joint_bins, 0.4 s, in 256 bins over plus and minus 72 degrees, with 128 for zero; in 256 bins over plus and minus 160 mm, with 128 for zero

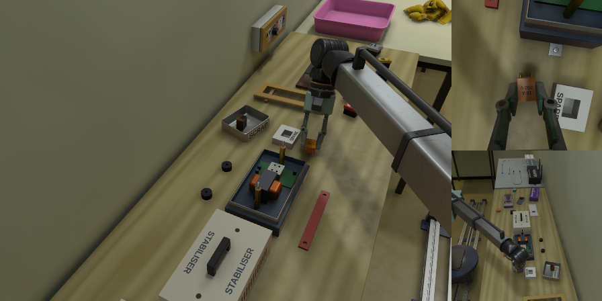R joints 50 90 233 233 12 -109 31, 634 -624 31, -5 38 -92, 98 19 2, 26. Torso joints 552. Camera 488 101 639, 37 -65 -67, -88 -47 -3

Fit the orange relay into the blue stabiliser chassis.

130 133 116 116 137 137 108 1 128
